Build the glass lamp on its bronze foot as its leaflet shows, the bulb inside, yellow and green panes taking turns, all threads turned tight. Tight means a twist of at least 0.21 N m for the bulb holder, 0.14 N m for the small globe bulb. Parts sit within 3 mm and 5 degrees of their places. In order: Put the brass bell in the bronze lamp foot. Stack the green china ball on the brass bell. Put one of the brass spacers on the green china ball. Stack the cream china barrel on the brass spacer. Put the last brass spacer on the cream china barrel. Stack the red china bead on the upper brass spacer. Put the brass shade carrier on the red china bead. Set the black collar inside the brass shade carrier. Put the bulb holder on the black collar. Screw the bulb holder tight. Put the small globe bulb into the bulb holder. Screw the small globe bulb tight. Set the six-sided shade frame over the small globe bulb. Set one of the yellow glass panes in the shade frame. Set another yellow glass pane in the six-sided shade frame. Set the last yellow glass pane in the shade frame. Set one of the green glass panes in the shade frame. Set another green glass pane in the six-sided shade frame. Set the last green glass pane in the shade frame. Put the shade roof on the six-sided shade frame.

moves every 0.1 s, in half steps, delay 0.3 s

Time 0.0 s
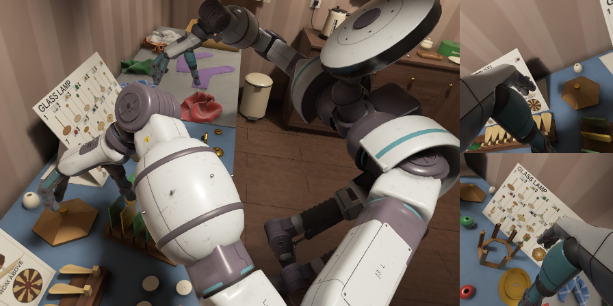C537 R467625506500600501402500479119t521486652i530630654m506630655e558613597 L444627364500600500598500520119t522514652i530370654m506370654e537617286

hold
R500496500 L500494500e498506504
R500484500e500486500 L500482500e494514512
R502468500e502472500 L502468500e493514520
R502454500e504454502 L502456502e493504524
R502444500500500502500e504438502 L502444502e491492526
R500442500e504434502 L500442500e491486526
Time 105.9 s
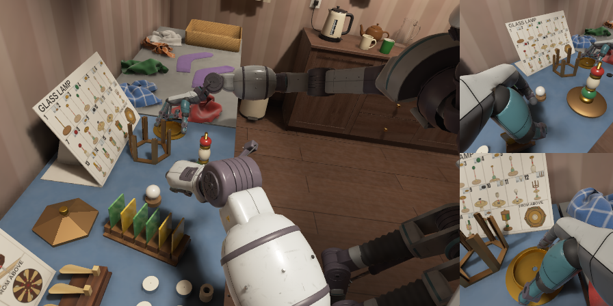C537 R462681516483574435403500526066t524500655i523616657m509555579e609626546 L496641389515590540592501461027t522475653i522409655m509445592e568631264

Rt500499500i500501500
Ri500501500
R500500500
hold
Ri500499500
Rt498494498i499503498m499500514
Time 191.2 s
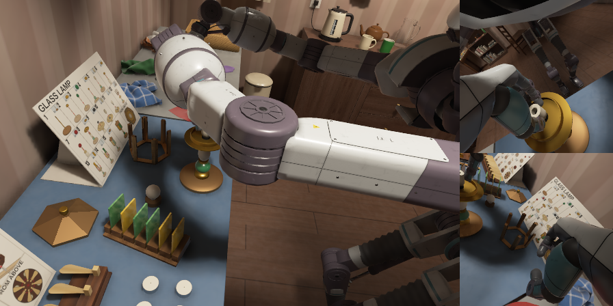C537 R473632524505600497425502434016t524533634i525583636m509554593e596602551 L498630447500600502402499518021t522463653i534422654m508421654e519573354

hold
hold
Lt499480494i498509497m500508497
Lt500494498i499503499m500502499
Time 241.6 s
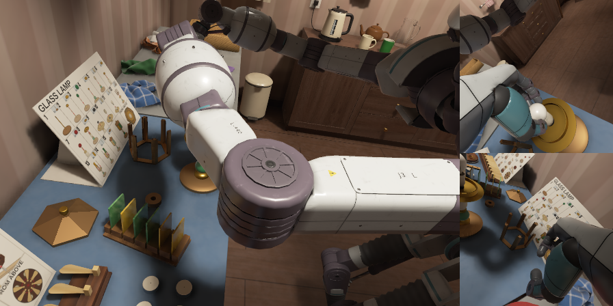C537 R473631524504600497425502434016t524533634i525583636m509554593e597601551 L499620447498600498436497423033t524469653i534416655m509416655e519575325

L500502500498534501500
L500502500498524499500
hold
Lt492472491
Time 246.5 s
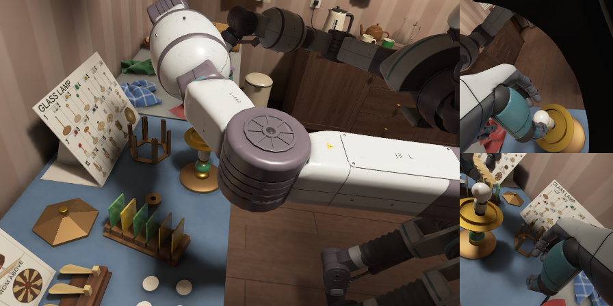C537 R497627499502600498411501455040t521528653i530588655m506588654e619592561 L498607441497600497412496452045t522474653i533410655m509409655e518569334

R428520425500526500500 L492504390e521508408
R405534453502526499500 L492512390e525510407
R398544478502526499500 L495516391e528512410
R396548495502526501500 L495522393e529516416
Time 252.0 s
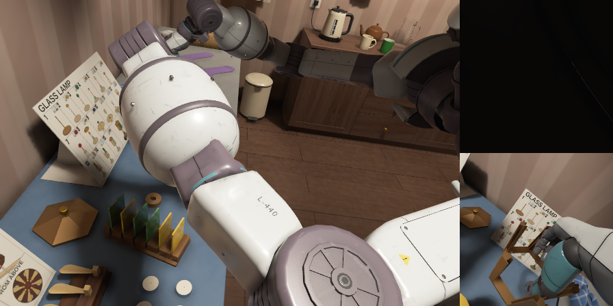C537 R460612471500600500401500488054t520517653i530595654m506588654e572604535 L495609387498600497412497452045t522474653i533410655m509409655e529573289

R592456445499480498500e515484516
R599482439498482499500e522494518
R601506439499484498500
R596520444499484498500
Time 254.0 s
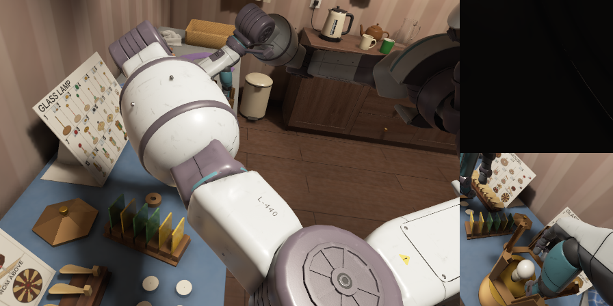C537 R497616449499600500408499461054t520517653i530595654m506588654e584606543 L495609387498600497412497452045t522474653i533410655m509409655e529573288

R500522500
R500518500
R500518500
hold
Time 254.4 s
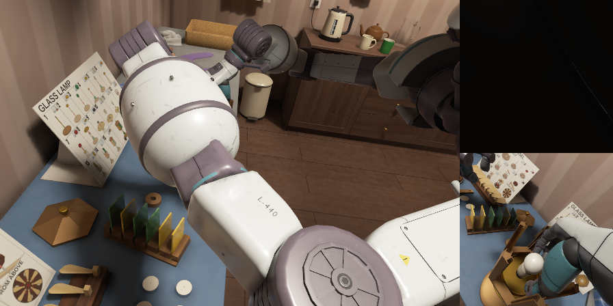C537 R497624449499600500408499461054t520517653i530595654m506588654e588609544 L495609387498600497412497452045t522474653i533410655m509409655e529573288

R500502500
hold
hold
Rt500504499i500494500
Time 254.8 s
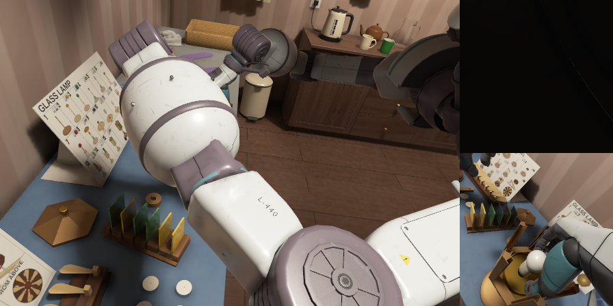C537 R497627449499600500408499461054t520517653i530595654m506588654e589610544 L495609387498600497412497452045t522474653i533410655m509409655e529573288

Ri500491500
Ri500492501
R501502502t500502500i500497500
Rt500502500i500503500
hold
Rt499502499i500503500
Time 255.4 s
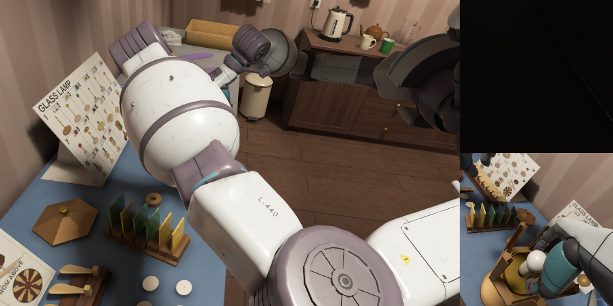C537 R497627449499600500408499461046t520521652i530587655m506588654e589610544 L495609387498600497412497452045t522474653i533410655m509409655e529573288

Rt499502499
Ri500501500
Rt500501500
Rt500502500
Rt500502499
Rt500502499
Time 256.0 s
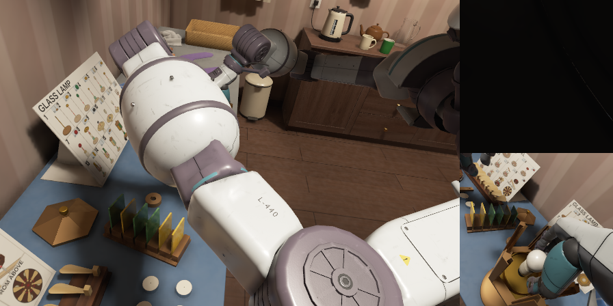C537 R497627449499600500408500462044t520525652i530591655m506588654e589610544 L496609387498600497412497452045t522474653i533410655m509409655e529573288

R500492500t500502499
R500474500t500502499
R500456500
R501444498
R501440498
R499438498
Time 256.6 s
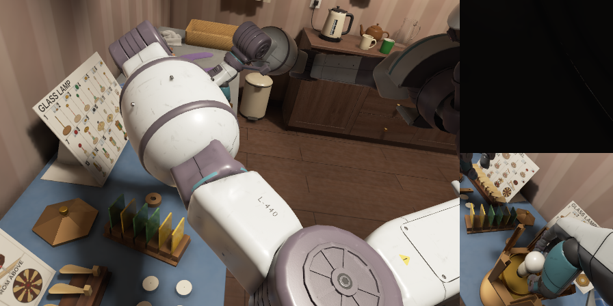C537 R497624450499600500408499462041t520528650i530591655m506588654e588610544 L495609387498600497412497452045t522474653i533410655m509409655e529573288

R498442492
R493446477
R492454465
R491468463
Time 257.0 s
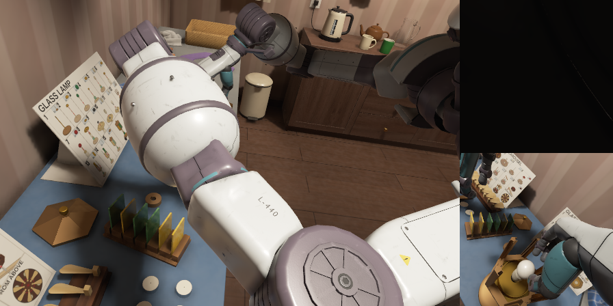C537 R497612449499600500408499462040t520529650i530591655m506588654e584606543 L496609387498600497412497452045t522474653i533410655m509409655e529573289

R493482475
R497492488
R499498498
hold
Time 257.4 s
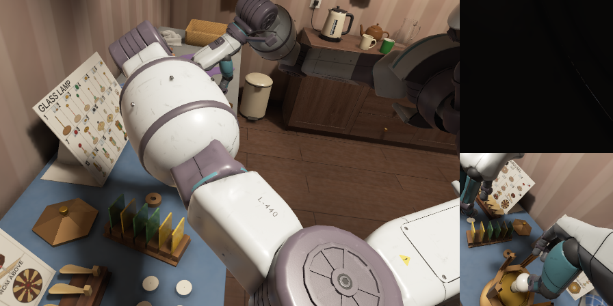C537 R496604443499600500408499461040t520529650i530591655m506588654e576604539 L495609387498600497412497452045t522474653i533410655m509409655e529573289

hold
hold
Rt500496502i499506501m500495497
Rt500484504i497518502m501480484
Rt501471504i494528500m502469463
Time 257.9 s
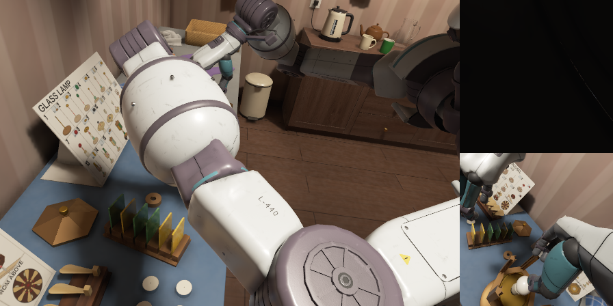C537 R495603442499600500408499462040t520529650i530591655m506588654e574604537 L496609387498600497412497452045t522474653i533410655m509409655e529573289

Rt502469501i493526498m502474453
Rt501474498i495517497m502489464
Ri498509497m501498478
Rm500500490
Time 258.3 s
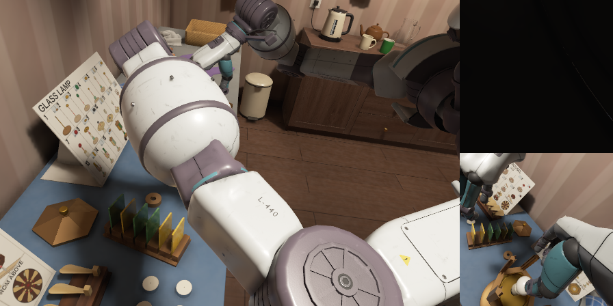C537 R495603442499600500408499462055t520512654i527610657m507566635e574604537 L495609387498600497412497452045t522474653i533410655m509409655e529573288

Rm500500495
Rm500500498
Rt500503501i499500500
Rt500508501i499496500 L494498487500490500500
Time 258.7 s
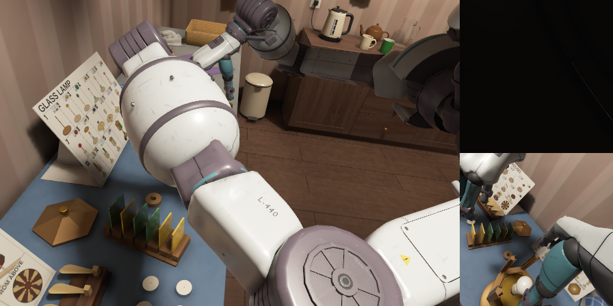C537 R495603442499600500408499462082t521487652i522625654m508554595e574604537 L495609387498600497412497452045t522474653i533410655m509409655e529573288

Rt500511501i499493500 L485494465500476500500
R497500484500504500500t500512500i500491499e487496491 L472488435500456500500
R491500457500512500500t500511500i500491500e465498473 L463484411500440500500e552490409
R482498426501520502500t500510500i500491500 L458482395500430500500e564488400
R476498405501526502500t500510500i500490500 L455482390500426500500e570488400
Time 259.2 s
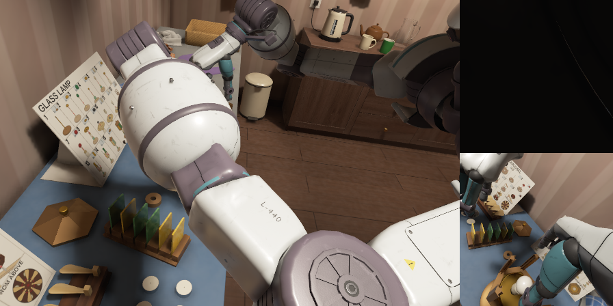C537 R495603442499600500408499462071t521495653i521619655m508554593e574604537 L494609385498600497416496446045t522474653i533410655m509409655e531573285

R474502393501530502500t500511500i500490500 L453482391502426501500e571490408
R473506389501532504500t500511500i500489500 L454480393501426502500e574490413
R474512391501534504500t500510500i500489500 L456478394501426502500e573486422
R476526392501536504500t500510500i501489500e424488399 L458480394501426502500e573486428
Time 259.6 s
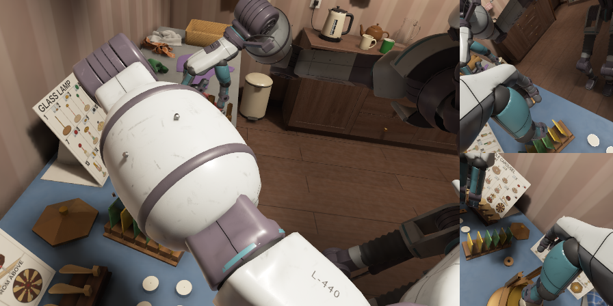C537 R492603430498600500404498473052t521508653i521606655m508554593e563604528 L486605365500600496449496414045t522474653i533410655m509409655e542571267

R478544398501538504500t500509500i501490500e436474412 L457480392501426502500e572488435
R478558406502540506500t500509500i501489500e445456427 L455480392501426502500e568486442
R480576420501538504500t500509500i501489500e453458435 L456480394501426502500
R482588432501536504500t500510500i501489500e464482434 L457482396499426502500
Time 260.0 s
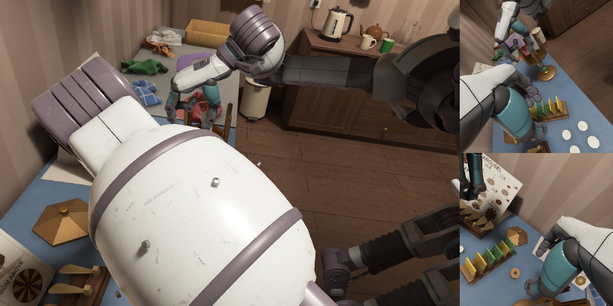C537 R487606408497600500400497496032t521521653i522593655m509554593e546604507 L477602344502600496498496400045t522474653i533410655m509409655e556568252

R485596442501534504500t500510500i500495500e470494436 L463482411499436502500
R489600449501534504500t500500499i500498500e476508434 L472486433499452502500
R489602455501532504500t501507498i502490498m500500498e477504438 L482494460499472502500
R489602457499532502500t500501500i500498500m500500499e477496438 L490496482499488502500
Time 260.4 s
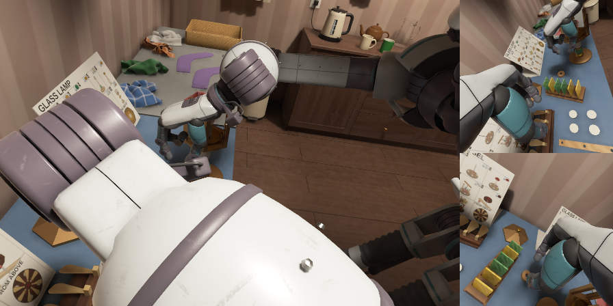C537 R483620392495600502403495523014t521532653i523579655m509554593e536597493 L469598323504600498548496412045t522474653i533410655m509409655e569566241

R490586465501526502500t500502501m500500501e482492445
R495564475501520502500t499501501i499504501m500500501e489506457 L501500502
R497538484501512502500t500505499i501495499m500500499 L501500502500500500500
Rt500502500i500501500m499500500
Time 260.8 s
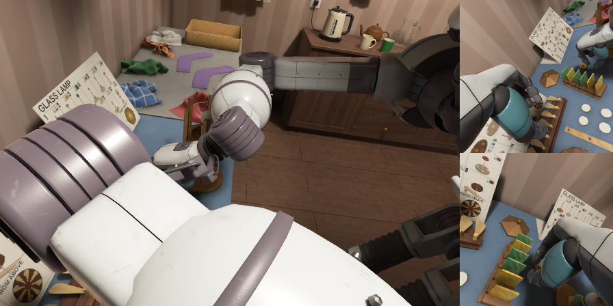C537 R480641382493600504411492545003t522539652i525571654m509554592e532597480 L464596313503600499567497426045t522474653i533410655m509409655e573564238

Rm500500501
Rm500500501
hold
R500502500
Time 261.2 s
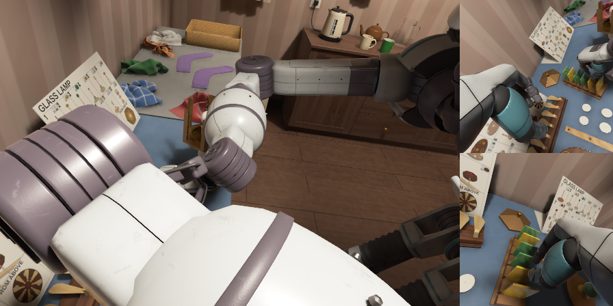C537 R479650378493600505416491553001t521541653i524572654m508554592e530599473 L464596313503600499567497426045t522474653i533410655m509409655e574564238

R499514498
R499524498500498500500
R499530498
R498528499
